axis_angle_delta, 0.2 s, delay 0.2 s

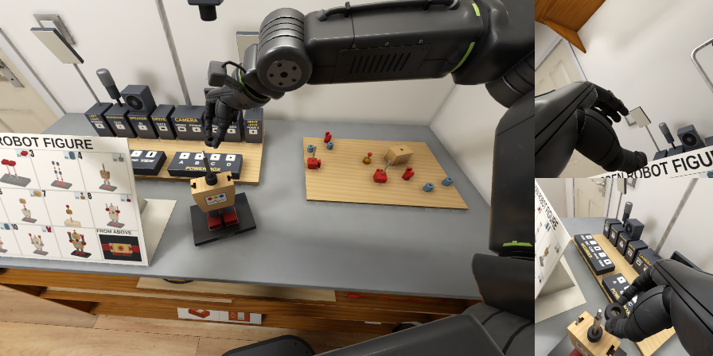R 472 15 1104, -15 40 -90, 94 34 0, 12, tips 13 20 105, 13 53 106, 6 37 56, -9 34 50, -18 34 46. L 461 362 1183, 78 -19 -59, -62 -13 -77, 50, tips 13 -8 104, 17 -71 106, 3 -70 105, -11 -71 102, -23 -72 92. Base. Head -12 48. Camera 130 -16 1352, 65 -14 -74, -21 -98 0

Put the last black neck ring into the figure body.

right position: -0.4 1.6 -0.2; gripper: 0.0; thumb: 0.0 0.7 -0.1; index: 0.1 -0.7 -0.2; middle: 0.0 0.0 0.1; ring: 0.0 0.0 0.0; little: 0.0 0.0 0.0
left position: 0.0 0.0 0.0; rotation: 0.98 -0.22 0.00 0.1; thumb: 0.0 0.0 0.0; index: 0.0 0.0 0.0; middle: 0.0 -0.1 0.0; ring: 0.0 0.0 0.0; little: 0.0 0.0 0.0
base: 0.0 0.0 0.0
